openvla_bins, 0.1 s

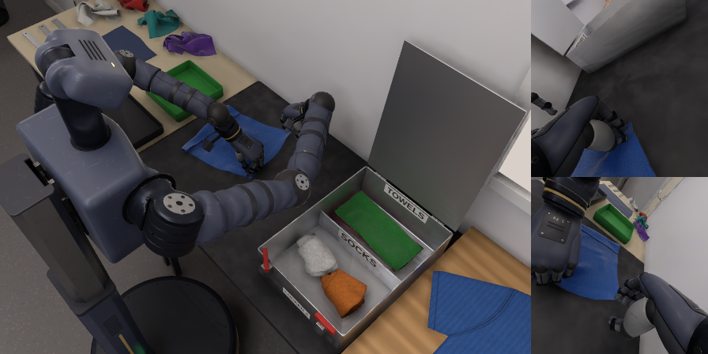R 87 -141 1583, 3 60 80, -60 -63 49, 29, tips 15 25 124, 21 69 125, 4 69 125, -12 70 121, -28 72 109. L -49 -20 1587, 2 61 79, -91 -32 27, 0, tips 14 -37 125, 21 -52 126, 3 -50 125, -13 -47 121, -28 -49 109. Base. Camera 2062, -1 -61 -79

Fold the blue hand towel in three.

123 130 129 127 126 125 79 128 128 128 128 128 128 128 128 128 128 128 128 128 128 128 124 133 123 128 132 131 0 128 128 128 128 128 128 128 128 128 128 128 128 128 128 128 128 128 128
